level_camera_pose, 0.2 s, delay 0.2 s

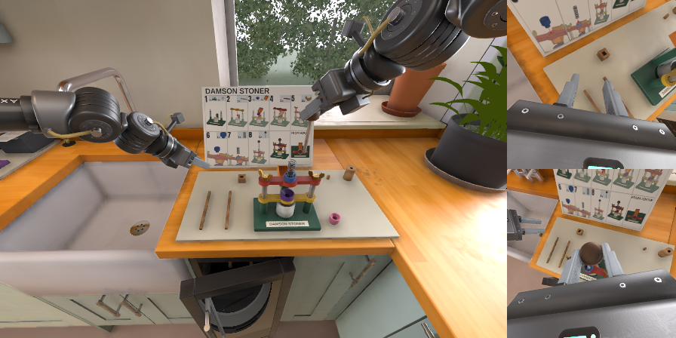R 135 157 409, -34 72 60, 87 -1 50, 35. L -171 349 484, 46 74 49, 73 0 -69, 41. Base. Camera 510, 0 62 79, 100 0 0
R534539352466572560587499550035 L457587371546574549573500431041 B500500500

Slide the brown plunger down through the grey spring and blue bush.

R526540347464572560585499552031
